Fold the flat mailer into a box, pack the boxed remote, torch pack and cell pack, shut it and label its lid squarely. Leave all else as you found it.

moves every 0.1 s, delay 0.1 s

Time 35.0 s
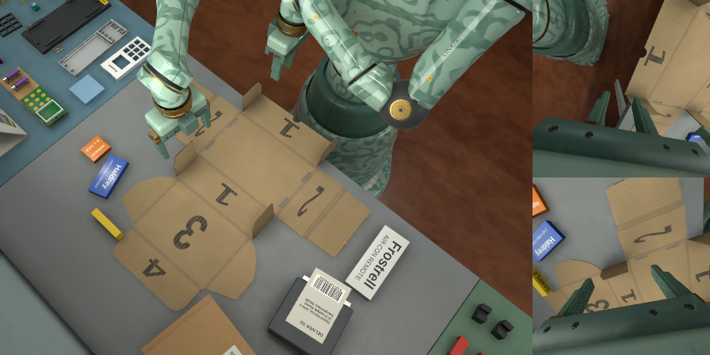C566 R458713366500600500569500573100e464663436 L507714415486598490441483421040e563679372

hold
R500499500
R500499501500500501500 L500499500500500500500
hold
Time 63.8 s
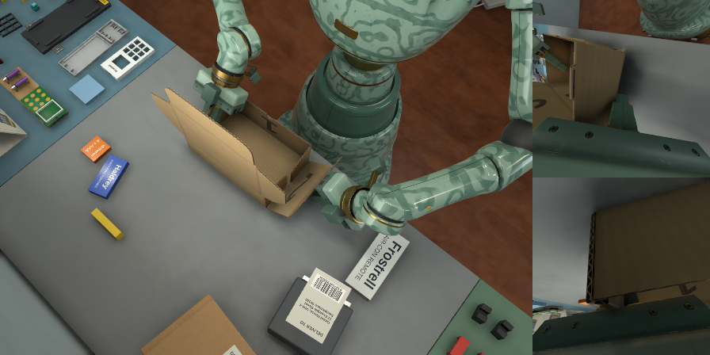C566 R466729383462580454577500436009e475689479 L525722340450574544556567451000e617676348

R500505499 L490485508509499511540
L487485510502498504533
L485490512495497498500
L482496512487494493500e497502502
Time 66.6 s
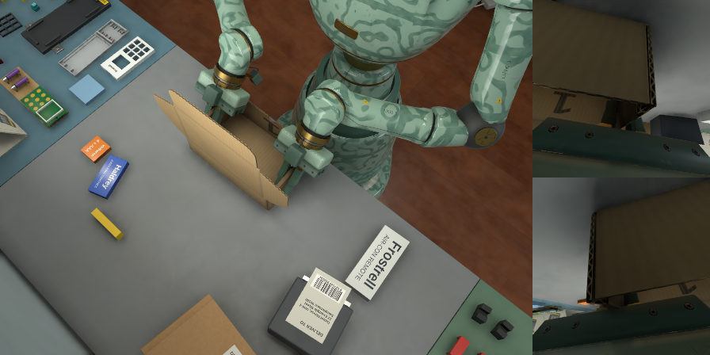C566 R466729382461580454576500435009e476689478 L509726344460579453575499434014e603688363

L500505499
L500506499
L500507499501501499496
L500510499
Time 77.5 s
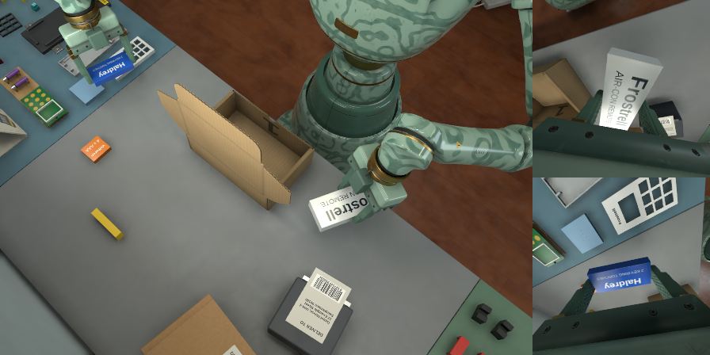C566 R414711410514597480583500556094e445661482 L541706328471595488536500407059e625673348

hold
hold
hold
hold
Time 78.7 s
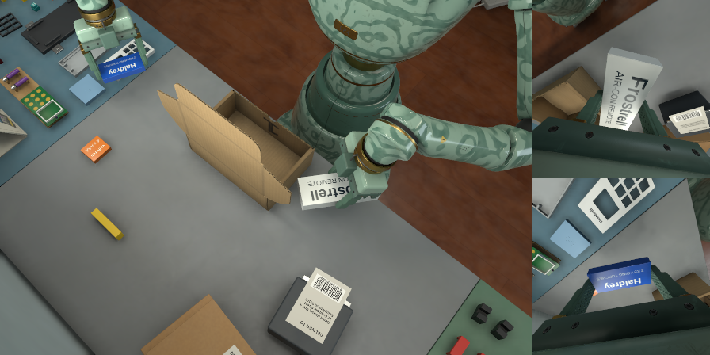C566 R422710411508597477593500536094e446661489 L535706337470595496512500401059e620674348

R521496503500518500500 L476498527500520501500e474508503
R521496504500518499500 L470499528500519500500e466509504
R521497504499518499500 L466500529500519500500e462507504
R520497505500518499500 L466499528500518500500e462504504
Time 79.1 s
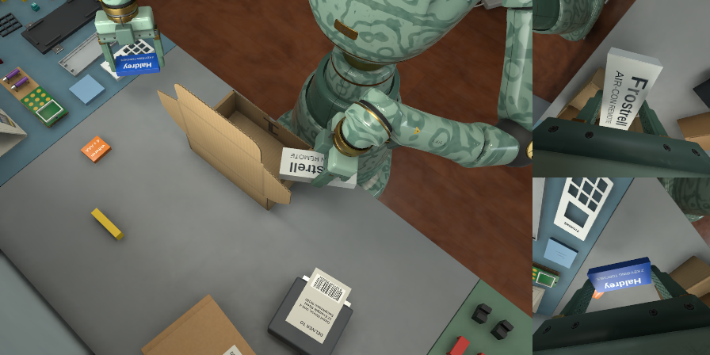C566 R430708412502597476599500511094e447660495 L525705349470595505483499401059e610677348

R521496504500517499500 L466499528500518500500
R521495504500517500500 L466499528500519501500
R521496504500518500500 L466500529501519501500
R521497504500518499500 L468502528501518500500
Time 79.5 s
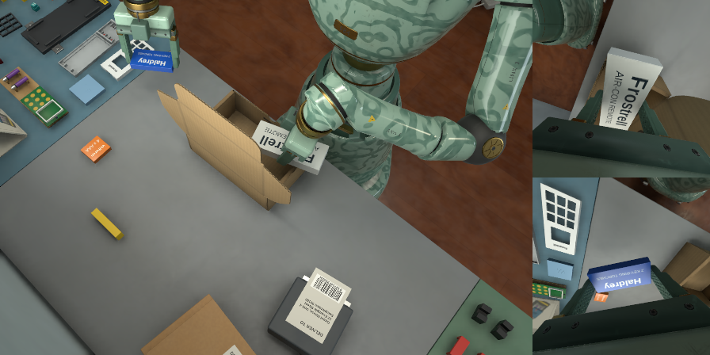C566 R440707414495597476598501482094e447659499 L508706362472595514454500411059e589678351

R521497504500518499500 L471513525500516500500e468505518
R520497504500517500500 L476527520500514501500
R513497503500511500500 L486541513500508501500
R505498501 L495548505
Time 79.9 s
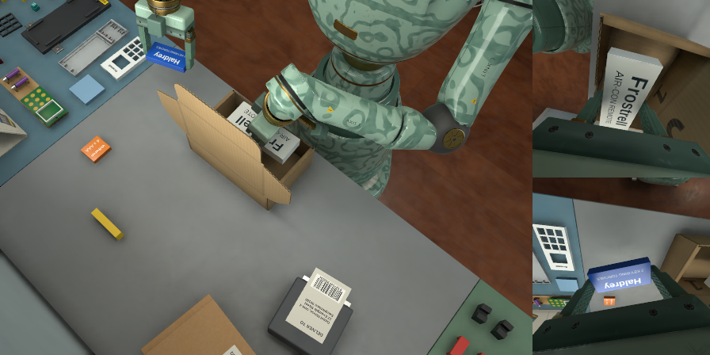C566 R447706415490597478592500460094e448660499 L498712371477595520437500423059e580680357

L501543501
L502532499
L501518499
L501508500500500500511
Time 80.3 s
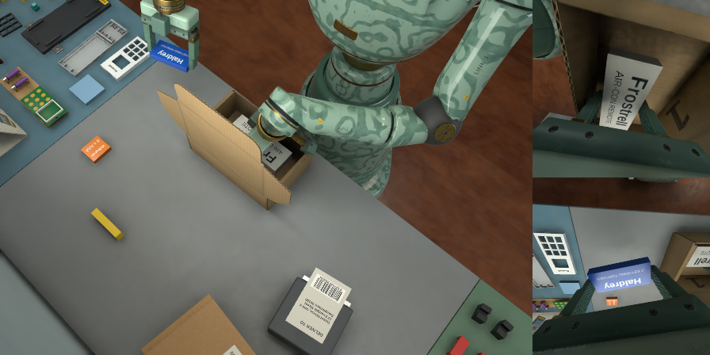C566 R448705416489597478590500457094e448660499 L496729372477595520435500424059e581684363

hold
hold
hold
L500496500
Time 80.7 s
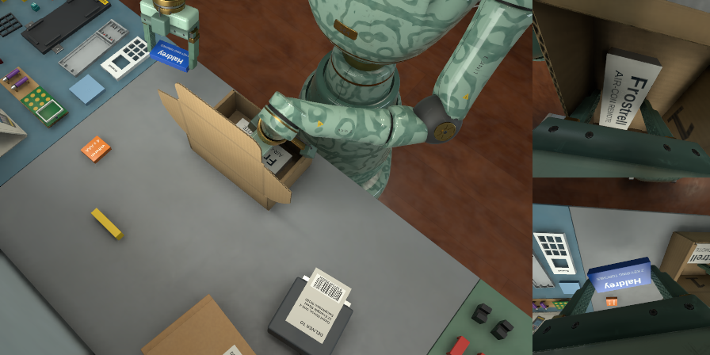C566 R448705416489597478590500457094e448660499 L496731372477595520435500424070e581685364

L500477500
R503500497 L500455499
R515500482500503500500 L500444499e492486484
R527501465500506500500 L503445497500500501496e494484482
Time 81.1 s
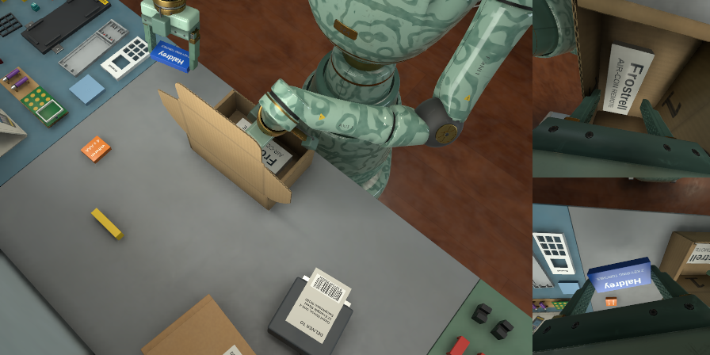C566 R449706415489597478590500456094e448660499 L496719372476595520435500424070e580683361

R534501455500507500500 L516459485503500503500e513489479
R535501454500508500500 L530474471505500505495e534495479
R536501454500508500500 L538482464507500507500e546499481
R535500455500508500500 L539483463507500508496e548497484
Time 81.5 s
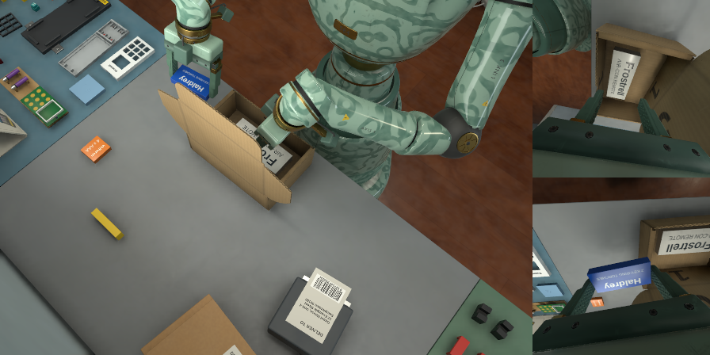C566 R463706396487597480585500447094e451669478 L504703364471593524435499424061e585678353

R534501455500507500500 L539483463507500508500e547495487
R533503456499507500500 L538483463507500507495e544493490
R529513459499506500500 L537483462508500508500e540491492
R522526464499505500500 L532483460508500509494e533490493
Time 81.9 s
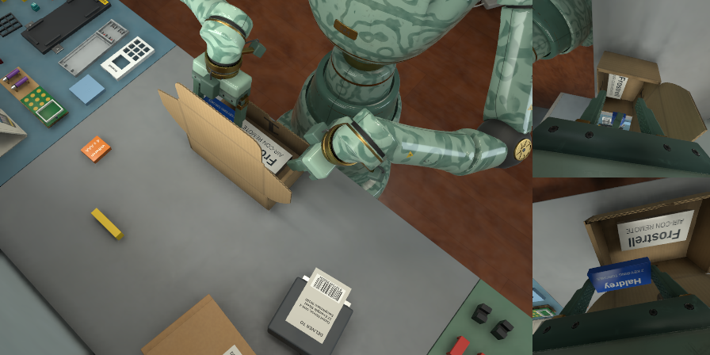C566 R477708377485597481579500438094e459672455 L520696349461586533435500424052e605677347

R510541475499503500500 L516484457508500510500e514491492
R500549487 L498485454509500511494e492492491
R495545495 L478488455510500511500e471492490
R496535499 L467491461509500510500e459490490
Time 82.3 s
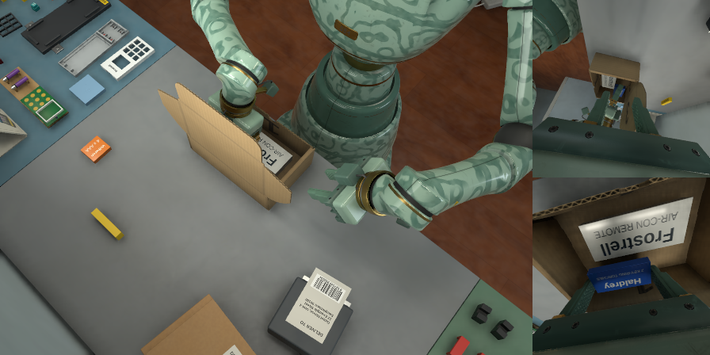C566 R480727368484597482576501435094e470677447 L523689328447572545435500424040e608672343

R498521501 L475495478505500506500e469493494
R499509502500500500511 L490498493
hold
R500500501
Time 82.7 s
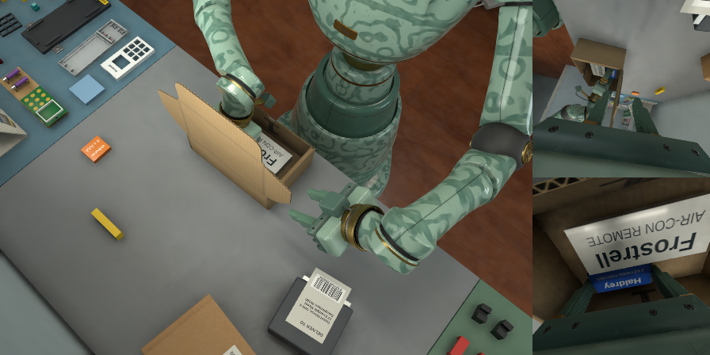C566 R480732368484597482576501435105e471678448 L517688322443567549435500424040e600670342

hold
R499498500
R500484501
R501469502
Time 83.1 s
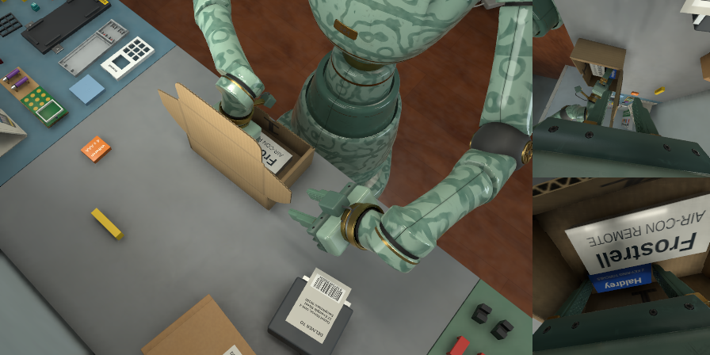C566 R479732368484597482576501435105e471678448 L516688322443567548435500424040e600670342

R503462504
R505462506
R506462506
R503465509500500500496 L500499500
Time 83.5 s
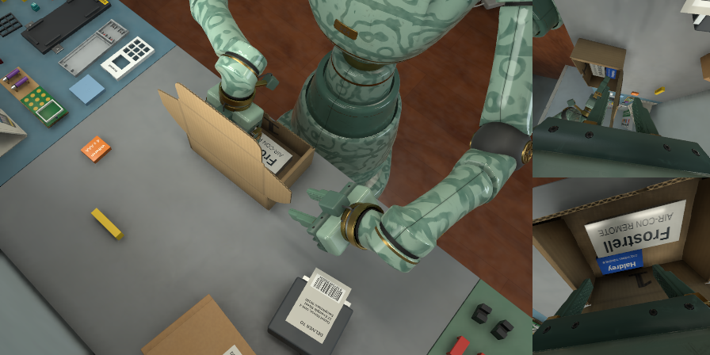C566 R481716369484597481576500435105e468676447 L516688322444567548435500424040e600670342

R491477521
R477490535500500500495
R469497542500500500500
R468498544500500500496
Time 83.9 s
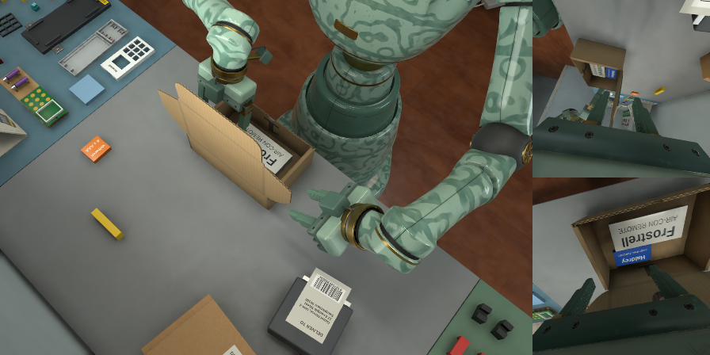C566 R475708379484597481576500435096e462674453 L516688322444567548435500424040e600670342

R468498543500500501500
R468499543500500501495
R467499542
R464499538500500500494
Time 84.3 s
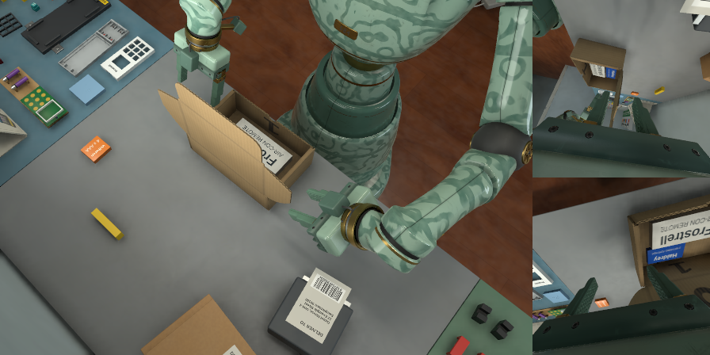C566 R462707397483596480576500435087e453671473 L516688322443567548435500424040e600670342

R459499528499500501500
R454500515499500501495e495490525
R453501497499500501500
R454502481500500501496
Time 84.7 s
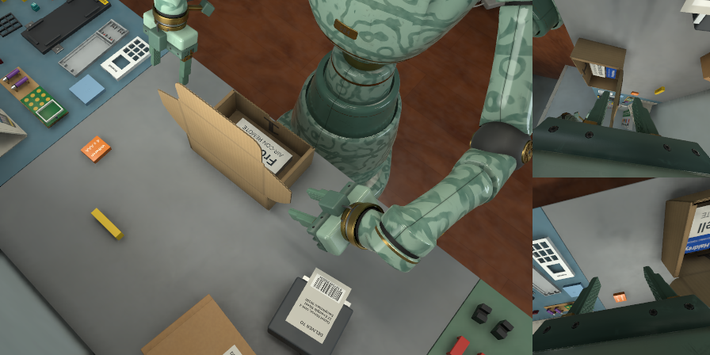C566 R445707407482596479576500436076e449666489 L516688322443567548435500424040e600670342

R458502469
R461502463499500501497
R464502462
R464502462499499502496
